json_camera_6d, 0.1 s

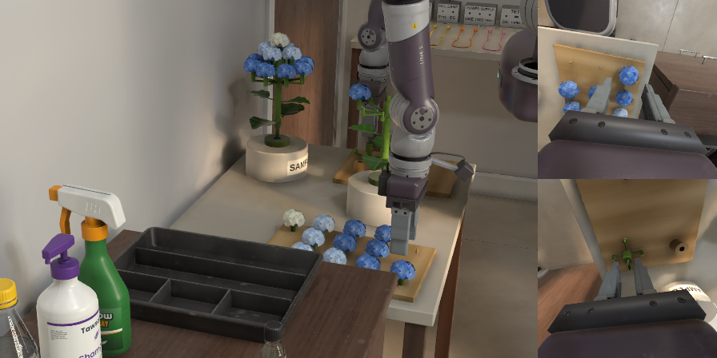R 235 -117 2039, -1 93 37, -30 35 -89, 26. L 225 101 1464, -2 93 37, -35 34 -87, 54. Base. Camera 1446, 2 -93 -37
{"right": {"position": [0.235, -0.117, 2.039], "rotation": [0.952, 0.124, -0.278, -0.304, 0.346, -0.887], "gripper": 0.026}, "left": {"position": [0.225, 0.101, 1.464], "rotation": [0.936, 0.146, -0.321, -0.353, 0.343, -0.871], "gripper": 0.054}, "base": [0.000, 0.000, 0.000]}

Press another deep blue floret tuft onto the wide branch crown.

{"right": {"position": [0.235, -0.117, 2.040], "rotation": [0.952, 0.124, -0.279, -0.305, 0.346, -0.888], "gripper": 0.026}, "left": {"position": [0.226, 0.138, 1.477], "rotation": [0.936, 0.148, -0.320, -0.352, 0.333, -0.875], "gripper": 0.054}, "base": [0.000, 0.000, 0.000]}
